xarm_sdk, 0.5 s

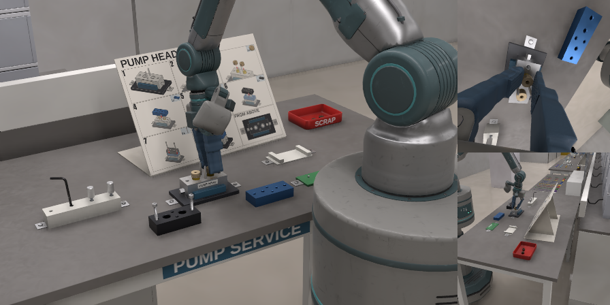R 455 228 65, -22 -4 -97, -95 -20 23, 19. Base. Camera -852 577 675, 88 -26 -39, -29 -95 -3
arm.set_servo_cartesian([455.4, 227.5, 65.4, 167.0, 0.2, -78.3])
arm.set_gripper_position(181)
base.move(0.0, 0.0, 0.0)

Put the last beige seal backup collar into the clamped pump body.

arm.set_servo_cartesian([455.5, 227.6, 62.1, 167.1, 0.2, -78.3])
arm.set_gripper_position(89)
base.move(0.1, 0.0, 0.0)
